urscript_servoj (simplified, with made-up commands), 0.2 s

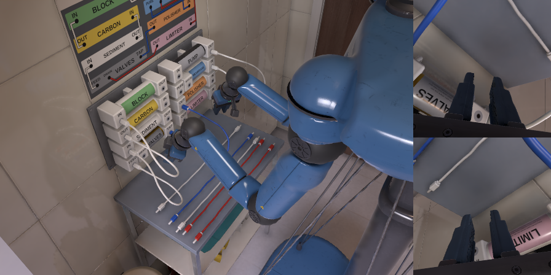R joints -13 13 107 -12 -97 38, 573 -150 930, 42 -12 -90, 47 88 10, 25. L joints -13 11 102 -10 -81 46, 601 133 899, 54 4 -84, -48 83 -27, 25. Torso joints 683. Base. Camera -60 728 1831, 45 -56 -70, -81 -59 -5
right: servoj([-0.2278, 0.2271, 1.8744, -0.2160, -1.6982, 0.6705])
right: rq_move(188)
left: servoj([-0.2260, 0.1850, 1.7832, -0.1662, -1.4155, 0.8000])
left: rq_move(188)
set_torso([0.683])
set_base([0.000, 0.000, 0.0000])

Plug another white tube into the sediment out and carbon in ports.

right: servoj([-0.1812, 0.1488, 1.8261, -0.2783, -1.6267, 0.8564])
left: servoj([-0.2309, 0.1838, 1.6987, -0.3135, -1.4381, 1.0267])
